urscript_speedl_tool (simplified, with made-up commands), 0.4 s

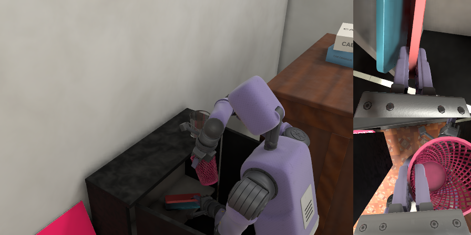R 63 773 972, -27 94 21, 59 -1 81, 7. L 80 1110 1147, -50 34 79, -4 -93 37, 8. Camera 1584, 0 52 85, 100 1 0

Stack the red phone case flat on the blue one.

right: speedl(in_tool([0.000, 0.000, 0.000, 0.00, 0.00, 0.00]), a=5)
right: rq_move(237)
left: speedl(in_tool([-0.001, -0.001, -0.001, 0.01, 0.00, 0.00]), a=5)
left: rq_move(170)
